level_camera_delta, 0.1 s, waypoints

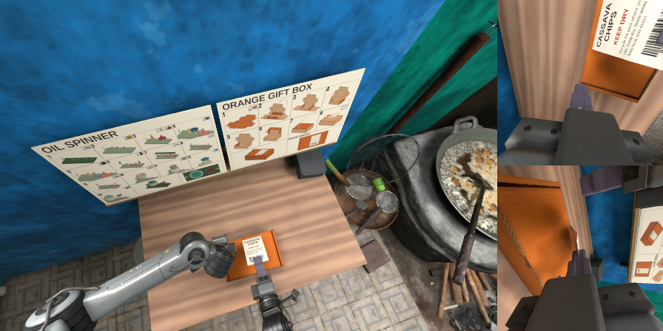R 34 854 10, -23 42 88, -11 -91 41, 0. L -91 852 62, -5 96 26, 24 26 -93, 0. Base. Head -12 66. Camera 1843, 0 91 41, 100 0 0

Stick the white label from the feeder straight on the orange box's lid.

R503533489499501500499 L558520512499501499501 B500500500 E501500
